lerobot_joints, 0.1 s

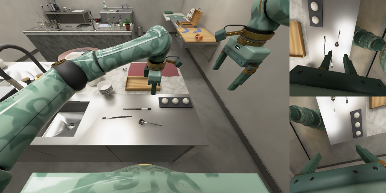R joints 110 60 -91 108 149 -127 4, 401 -301 460, 0 1 -100, 100 -1 0, 110. L joints 83 2 -75 80 127 -129 -156, 431 -43 360, 0 0 -100, -99 14 0, 36. Torso joints 588. Base. Head 0 49. Camera 93 0 694, 66 0 -75, 0 -100 0
{"right_j1.pos": 110.4, "right_j2.pos": 59.8, "right_j3.pos": -91.4, "right_j4.pos": 107.6, "right_j5.pos": 149.5, "right_j6.pos": -126.5, "right_j7.pos": 4.5, "right_grip.pos": 100, "left_j1.pos": 83.5, "left_j2.pos": 1.8, "left_j3.pos": -75.3, "left_j4.pos": 79.8, "left_j5.pos": 126.8, "left_j6.pos": -129.2, "left_j7.pos": -155.8, "left_grip.pos": 32, "t1.pos": 588.4, "forward.pos": 0.0, "left.pos": 0.0, "turn_left.pos": 0.0, "pan.pos": 0.1, "tilt.pos": 48.8}

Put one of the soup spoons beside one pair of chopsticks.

{"right_j1.pos": 110.9, "right_j2.pos": 59.9, "right_j3.pos": -91.6, "right_j4.pos": 107.7, "right_j5.pos": 149.7, "right_j6.pos": -126.6, "right_j7.pos": 4.5, "right_grip.pos": 100, "left_j1.pos": 84.2, "left_j2.pos": 1.9, "left_j3.pos": -75.9, "left_j4.pos": 80.1, "left_j5.pos": 127.1, "left_j6.pos": -128.6, "left_j7.pos": -155.9, "left_grip.pos": 32, "t1.pos": 564.6, "forward.pos": 0.1, "left.pos": -0.2, "turn_left.pos": 0.0, "pan.pos": 0.1, "tilt.pos": 48.9}
